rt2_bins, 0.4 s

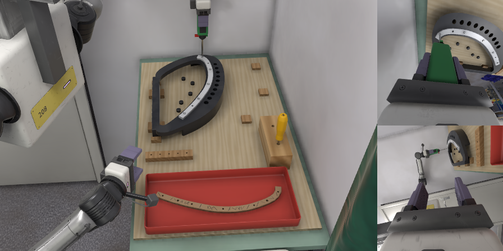R 344 -68 243, 5 99 -14, -1 -14 -99, 60. L 296 684 243, 0 0 -100, 38 -93 0, 42. Base. Camera 738 -718 1084, -25 68 -69, 95 33 -2

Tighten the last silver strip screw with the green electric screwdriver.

0 128 128 128 128 128 128 93 128 128 128 128 128 128 169 128 128 128
